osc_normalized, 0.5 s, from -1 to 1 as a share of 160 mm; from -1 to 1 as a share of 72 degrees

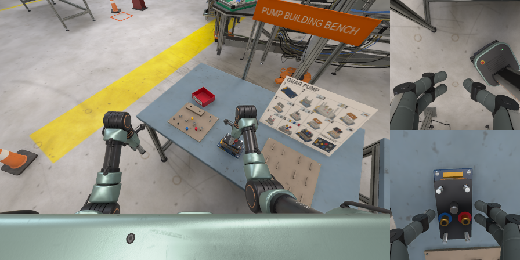R 523 -214 72, 1 0 -100, 81 -59 1, 62, tips 0 -40 145, 12 39 147, -12 39 146. L 445 279 122, 0 0 -100, -63 -77 0, 25, tips 0 22 145, 12 -21 147, -12 -20 147. Base. Head 0 56. Camera 125 0 777, 55 0 -83, 0 -100 0

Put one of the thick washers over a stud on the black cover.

[-0.003, 0.005, 0.283, 0.003, 0.002, 0.000, -0.10, 0.000, -0.010, 0.006, 0.000, 0.011, 0.000, 0.000, 0.011, 0.000, 0.000, 0.000, 0.000, 0.000, 0.000, 0.000, 0.60, 0.000, 0.000, 0.000, 0.000, 0.000, 0.000, 0.000, 0.000, 0.000, 0.000, 0.000, 0.000, 0.000, 0.000]
